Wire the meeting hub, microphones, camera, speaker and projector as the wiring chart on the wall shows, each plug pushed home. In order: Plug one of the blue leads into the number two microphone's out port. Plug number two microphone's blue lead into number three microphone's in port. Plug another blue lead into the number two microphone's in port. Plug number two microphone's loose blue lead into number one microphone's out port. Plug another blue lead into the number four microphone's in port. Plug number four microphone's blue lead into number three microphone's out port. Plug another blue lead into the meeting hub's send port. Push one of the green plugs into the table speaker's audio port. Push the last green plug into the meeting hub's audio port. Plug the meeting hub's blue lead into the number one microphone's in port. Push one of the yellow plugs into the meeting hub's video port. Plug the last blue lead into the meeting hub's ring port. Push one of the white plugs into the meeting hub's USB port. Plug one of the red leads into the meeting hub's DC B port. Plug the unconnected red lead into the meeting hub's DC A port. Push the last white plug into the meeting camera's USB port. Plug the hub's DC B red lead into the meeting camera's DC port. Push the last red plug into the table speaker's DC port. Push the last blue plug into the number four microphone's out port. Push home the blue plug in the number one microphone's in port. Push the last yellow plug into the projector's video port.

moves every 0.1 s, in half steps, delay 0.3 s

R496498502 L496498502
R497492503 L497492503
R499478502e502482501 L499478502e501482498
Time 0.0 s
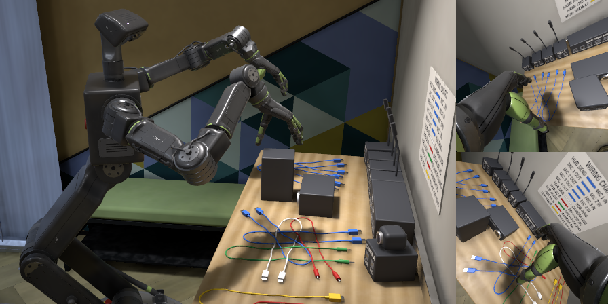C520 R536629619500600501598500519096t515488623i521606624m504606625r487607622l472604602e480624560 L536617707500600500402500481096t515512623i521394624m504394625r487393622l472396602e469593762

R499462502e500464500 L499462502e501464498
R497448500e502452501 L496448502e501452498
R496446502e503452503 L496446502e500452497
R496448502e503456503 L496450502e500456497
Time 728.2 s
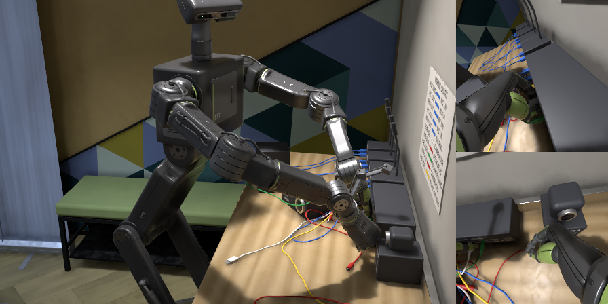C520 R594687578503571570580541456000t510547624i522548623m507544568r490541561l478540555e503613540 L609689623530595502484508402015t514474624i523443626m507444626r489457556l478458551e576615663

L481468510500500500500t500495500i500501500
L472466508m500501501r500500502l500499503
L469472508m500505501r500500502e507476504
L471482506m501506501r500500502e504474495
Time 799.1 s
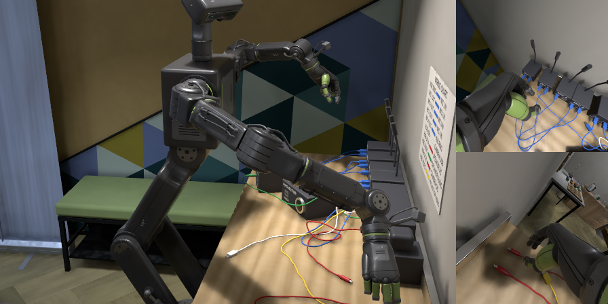C520 R591686501510599496490497401024t515527625i524566625m506567625r490540566l479539559e518606536 L598628729518583448425477437013t515473624i515433625m507457574r490460566l479461560e510595785

hold
hold
R499498502
hold
R499498502
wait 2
R497488500499500502500
R497480500
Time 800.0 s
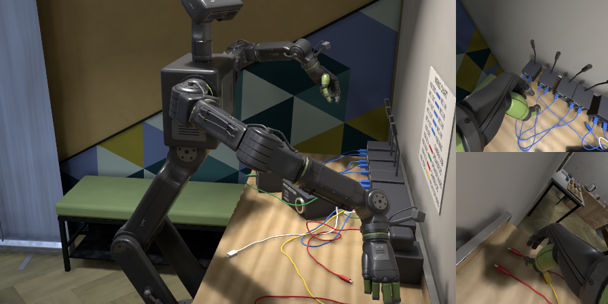C520 R591686502511599496490497401024t515527625i524566625m506567625r490540566l479539559e518606536 L598628729518583448425477437013t515473624i515433625m507457574r490460566l479461560e510595785

hold
R496498499
R496508499
R497514500500498500500
R500510500
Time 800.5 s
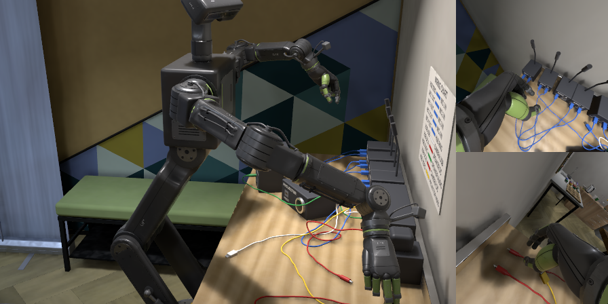C520 R591683502510599495490496401024t515527625i524566625m506567625r490540566l479539559e518605535 L598628729518583448425477438013t515473624i515433625m507457574r490460566l479461560e510595785

R498502499500500500500
hold
hold
hold
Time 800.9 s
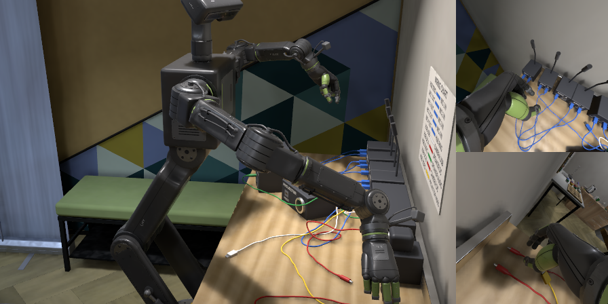C520 R591686502510599495491496400024t515527625i524566625m506567625r490540566l479539559e518606536 L598628729518583448425477437013t515473624i515433625m507457574r490460566l479461560e510595785

R510508498i500499500m500499501
R522518493
R528528492m500499500
R525532493500502500500
R514530496
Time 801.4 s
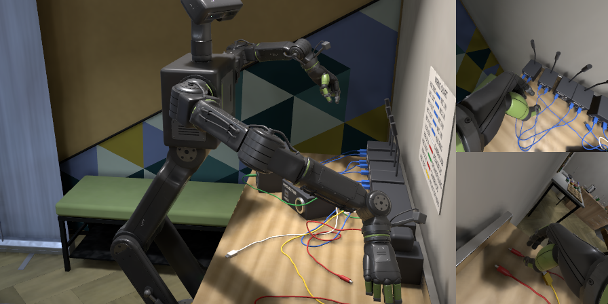C520 R593687501510599495491496400024t515527625i524566625m506566625r490540566l479539559e519607537 L598628729518583448425477437013t515473624i515433625m507457574r490460566l479461560e510595785

R503526500t500501500
R498520499
R497518500
hold
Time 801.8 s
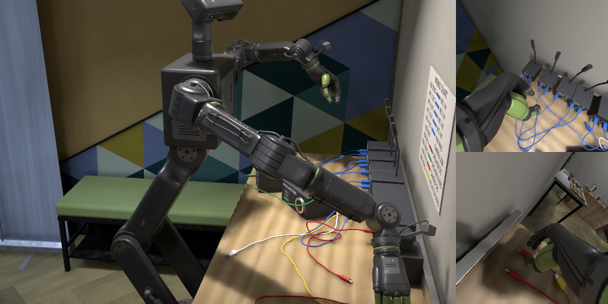C520 R597694500509599496490497401023t515527625i524566625m506566625r490540566l479539559e526614544 L598628729518583448425477437013t515473624i515433625m507457574r490460566l479461560e510595785

R497502500
hold
Rt500499500
hold
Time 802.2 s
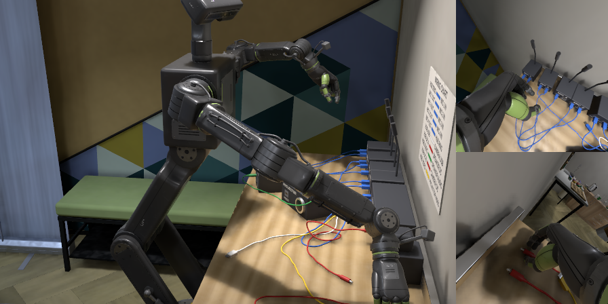C520 R597697500510599496490497401022t515528625i524566625m506566625r490540566l479539559e528617546 L598628729518583448425477437013t515473624i515433625m507457574r490460566l479461560e510595785

hold
Rt500505500i500495500m500495500
R499502502
Ri500495500m500495500
Rt500506500i500495500m500495500
Ri500495500m500495500
Rt500506500i500495500m500495500
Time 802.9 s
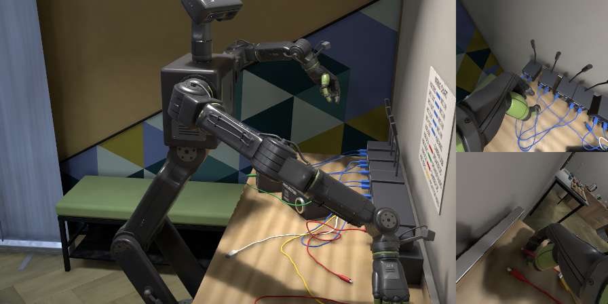C520 R597697500510599496490497401014t515531625i524561625m506561625r490540566l479539559e528617547 L598628729518583448425477437013t515473624i515433625m507457574r490460566l479461560e510595785

Ri500494500m500497500
Rt501513496i499495498m500495498
Rt504534484i497486493m499486492r500500498l500500498
Rt508549468i495477486m498478485r500500497l501500497
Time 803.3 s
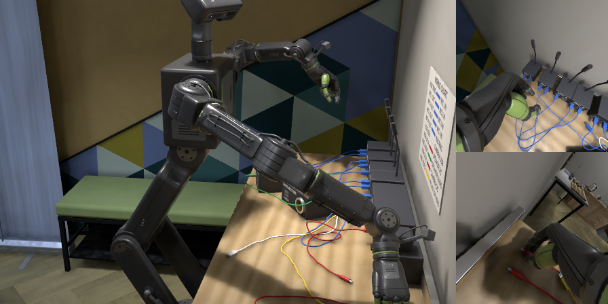C520 R598697501510599496490497401008t515533625i524557626m506557626r490540566l479539559e528617547 L598628729518583448425477438013t515473624i515433625m507457574r490460566l479461560e510595785

Rt509552463i494474485m497475483
R496502499t509551464i494473485m497474483r500500497l501501497
Rr500500497
Rl500500498
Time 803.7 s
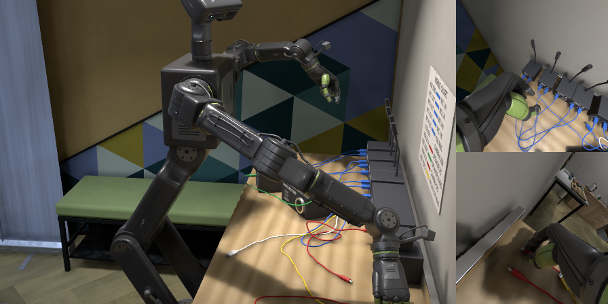C520 R598697501510599496490497401003t515537624i523555625m507556625r490540563l479539557e528617547 L598628729518583448425477438013t515473624i515433625m507457574r490460566l479461560e510595785

Rt509549465r500500497l500500498
hold
Rt509540471i496481489m498476484r500501497l500501498
Rt508534476i496483491m498478486l500501498
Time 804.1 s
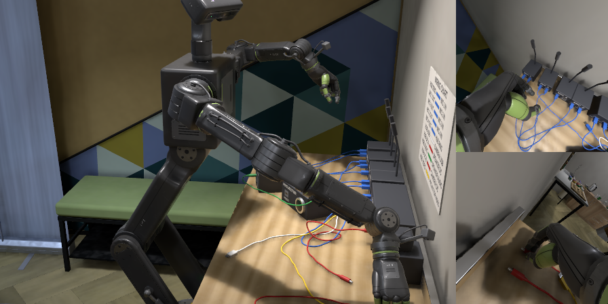C520 R598696501510599495490496401001t515539623i523554625m506555625r490540560l479540554e528617546 L598628729518583448425477438013t515473624i515433625m507457574r490460566l479461560e510595785

Rt508530480i496485492m499480488
Rt507526484i497487494m499482490r499502499
hold
Rt507528482i496486492m499481489r499501500l500500501
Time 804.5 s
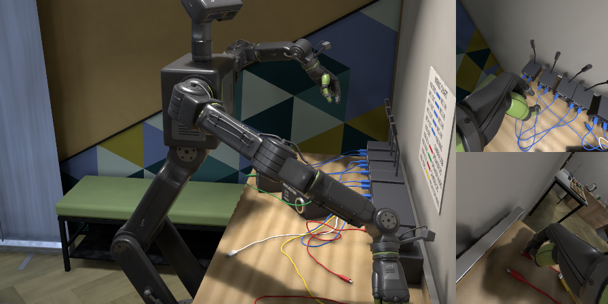C520 R597697500510599496490496401000t513550619i522547623m506553624r491541557l479541552e528617547 L598628728518583448425477438013t515473624i515433625m507457574r490460566l479461560e511595785

Rt507529481i496485492
Rt507530481m499480488
Rt507530480i496485492
R499496502t507526483i496488493m499483489r500500501
